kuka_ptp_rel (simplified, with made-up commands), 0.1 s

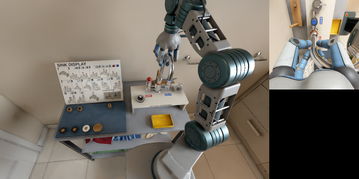R joints 54 -69 13 65 -1 102 -120, 511 -43 349, 0 0 -100, -71 71 0, 25, tips 0 -22 157, 23 0 157, 0 23 157, -23 0 157. Torso joints 577. Base. Head -5 50. Camera 17 156 724, 64 -6 -77, -9 -100 0

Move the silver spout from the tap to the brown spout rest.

GRIP(16.4)
SET_thumb({thumb_x 0.0, thumb_y 1.5, thumb_z 0.0})
SET_index({index_x -1.4, index_y 0.0, index_z 0.0})
SET_middle({middle_x 0.0, middle_y -1.4, middle_z 0.0})
SET_ring({ring_x 1.4, ring_y 0.0, ring_z 0.0})
